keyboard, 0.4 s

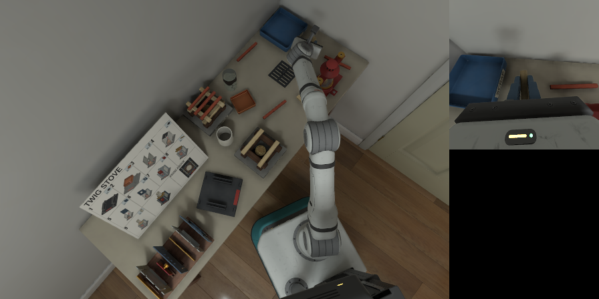R 253 1271 809, 36 66 66, 87 1 -48, 15. Camera 1340, -8 96 27, 100 9 0

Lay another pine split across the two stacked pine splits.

> a50 r49 s51 i4 q10 l4 x6
